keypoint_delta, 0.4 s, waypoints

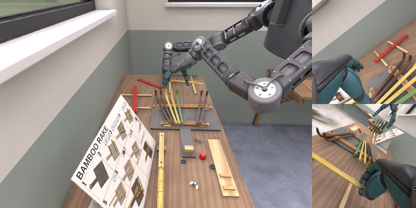R 85 569 1233, 0 100 1, -14 1 -99, 8, tips 15 36 124, 23 59 125, 6 59 125, -10 42 57. L 104 430 873, 0 100 0, 100 0 -3, 96, tips 15 12 123, 21 -106 124, 4 -106 125, -13 -107 122. Base. Camera 650, 0 54 84, 100 0 0

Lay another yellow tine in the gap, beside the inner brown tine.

R552467446508499489492499512t501514495i499492498m499493497r500500500 L500500500 B500500500
